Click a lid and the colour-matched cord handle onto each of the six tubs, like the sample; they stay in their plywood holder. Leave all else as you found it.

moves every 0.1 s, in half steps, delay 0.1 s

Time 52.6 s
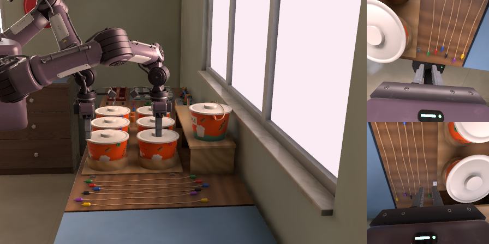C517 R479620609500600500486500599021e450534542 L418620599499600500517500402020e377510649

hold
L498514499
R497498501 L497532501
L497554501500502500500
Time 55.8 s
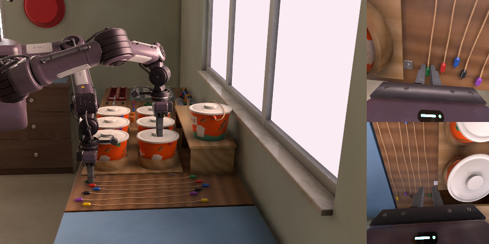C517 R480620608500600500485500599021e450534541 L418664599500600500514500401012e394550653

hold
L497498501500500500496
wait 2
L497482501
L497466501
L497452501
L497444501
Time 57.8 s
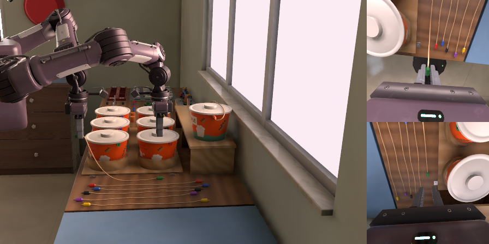C517 R480620608500600500485500599021e450534541 L411619598500600500514500401012e382524661

hold
hold
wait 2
R494514498
R489534498
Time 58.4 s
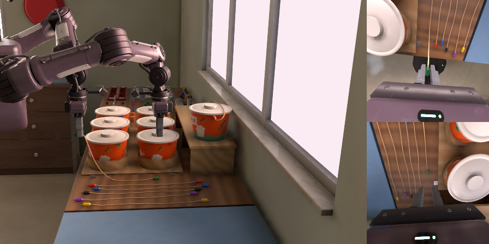C517 R480620608500600500485500599021e450534541 L411619598500600500514500401012e382524661

R482558498
R479576498
R481586497e509542511
R482584498e507540514
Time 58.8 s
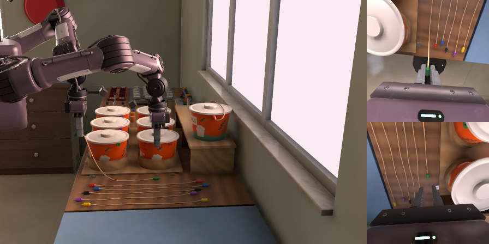C517 R478632607500600500485500599021e452541541 L411619598500600500514500401012e382524661

R488576499e506544516
R494568498e506552513
R496554499e504546508
R497538501
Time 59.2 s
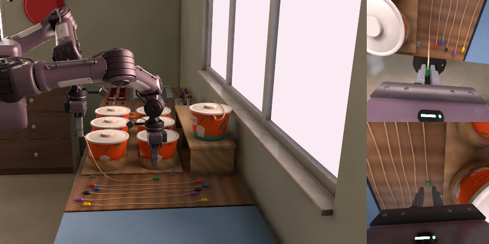C517 R476650607500600500485500599021e453550543 L411619598500600500514500401012e382524661

R497518501
R497504501
hold
hold
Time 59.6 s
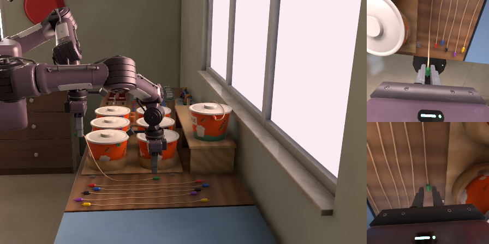C517 R476656607500600500485500599021e454554543 L411619598500600500514500401012e382524661

R497514501498500499500
R497528501
R497534501
R497528501
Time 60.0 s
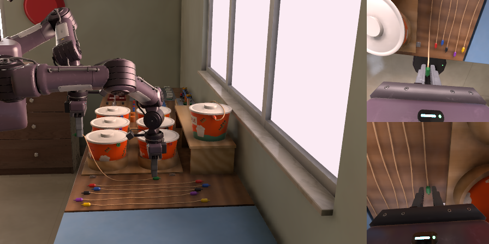C517 R476661607500600500485500599021e454557545 L411619598500600500514500401012e382524661

R497518501e500522507
R497506501e501522503
hold
R497498501
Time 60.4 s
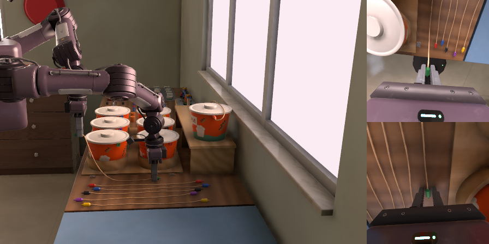C517 R475664607500600500485500599021e454560545 L411619598500600500514500401012e382524661

hold
R497500501498500499487
hold
hold
hold
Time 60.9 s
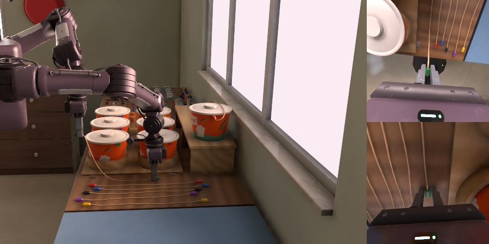C517 R476664607500600499485501599021e453560545 L411619598500600500514500401012e382524661

hold
hold
hold
hold
R494480498 L500498500
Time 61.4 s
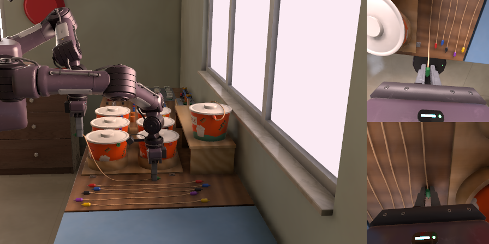C517 R476664607500600499485501599012e453560545 L411619598500600500514500401012e382524661

R491458499 L503494502
R489432498500496500500 L503488507500496500500
R487412498500492500500 L501480510500490500500
R486398500500488500500 L497470515501486498500
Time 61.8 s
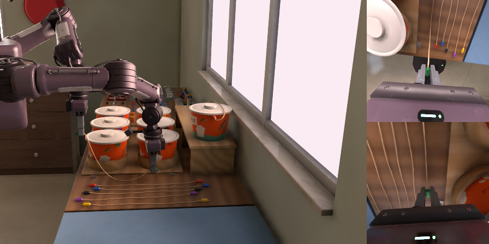C517 R474653607501600500483501598012e454556542 L412617598499600500516500401012e382523661

R483392501500484500500e495440489 L495464518499484497500e475474512
R483388501500482500500e486420496 L495462518500482500500e468462508
R484388499499482502500e480410501 L494462520500482500500e472470510
R484390499499480502500e473412504 L493462522500480500500
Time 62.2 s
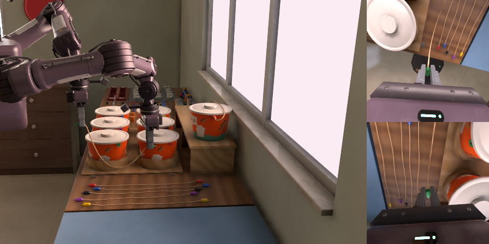C517 R471629607501600500471500596012e452542538 L412609602500600500529500404012e377518663

R483394501500474500500e467416502 L492464526500474500500
R476406501500460500500e463422502 L488470540500460500500e462478525
R468422498498446499500e467436499 L481478554500446500500e455480535
R462450499498438499500e478460497 L477488564500438500500e457496546
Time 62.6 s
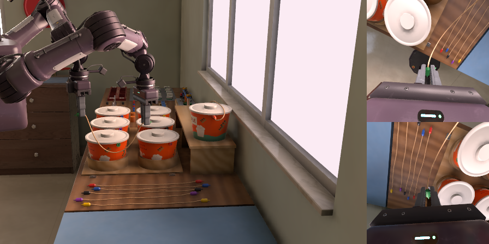C517 R467607606501600500447500585012e445523537 L410602610500600500552500415012e370513668

R461476501499436502500e487478498 L477500567499436502500e453496541
R464494500499436502500e491486499 L478506565499436502500e455500539
R465502498500434500500e492490497 L478508565502434501500e458514544
R464510496500434500500e494494498 L477512564502434501500e462520547
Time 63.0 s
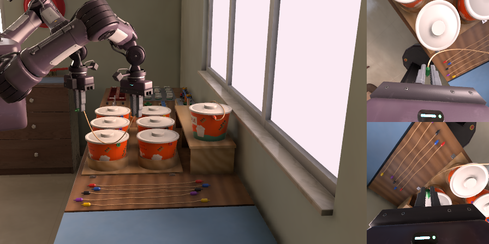C517 R459603606501600500413501549012e441516535 L405602624500600499587500450012e359512678

R465512498500436500500e496494499 L476514565500434500500e454512537
R465512498500436500500e502500501 L476512565501434498500e448502531
R463512497500434500500 L477510564501436498500e453510531
R463512497500434500500 L477512564502436501500e458522534
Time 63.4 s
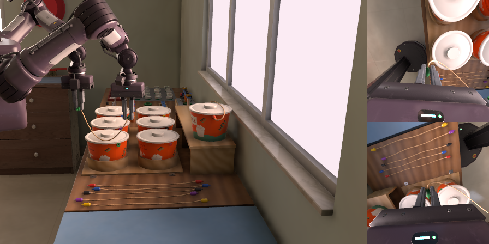C517 R451606606501600500400501495012e440515534 L400606641501600500600499505012e346516689

R465512498500436500500 L477514564501434503500e457520529
R466512497499436502500 L478512565500434500500e452508518
R466512497499438502500 L479510560501438498500e453508517
R471508497502450501500 L481508547500450500500e466514516
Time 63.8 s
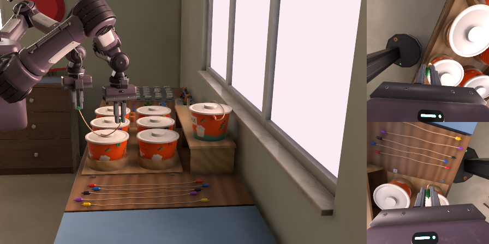C517 R443609606500600500414500448012e439513535 L395609655501600499585500552012e335519694

R481506497502464501500 L487506534502464501500
R491504496500480500500 L493504517502482501500
hold
L499498497
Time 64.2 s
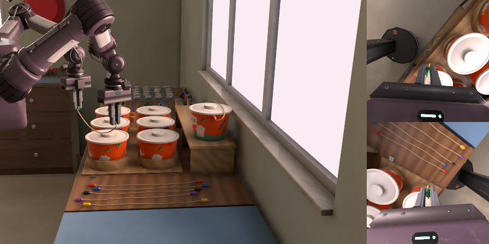C517 R441610605500600500425500434012e439512535 L394610660500600500575500566012e331521696

hold
R498498499
hold
L499498497
L501498496
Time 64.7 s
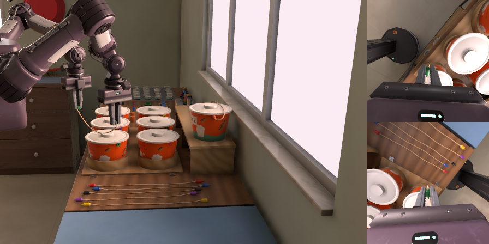C517 R441610606500600500425500434012e439512535 L394610660500600500576500565012e332521696

hold
hold
hold
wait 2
R498500499 L498502499
